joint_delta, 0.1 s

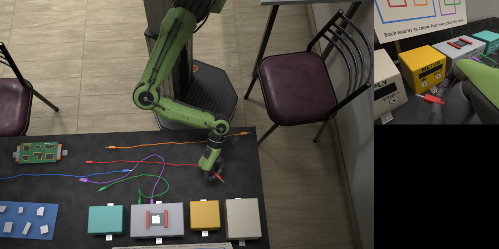R joints -24 51 104 -82 150, 332 -549 90, 47 -24 -85, -46 -89 -1, 1, tips 18 35 106, 19 56 108, 6 46 62, -10 44 56. Torso joints 754. Base. Camera 385 -893 1471, -16 34 -93, 92 40 -2

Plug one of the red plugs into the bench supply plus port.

R580441459443496499t501509496i502490494m500500500r500500500 B500500500
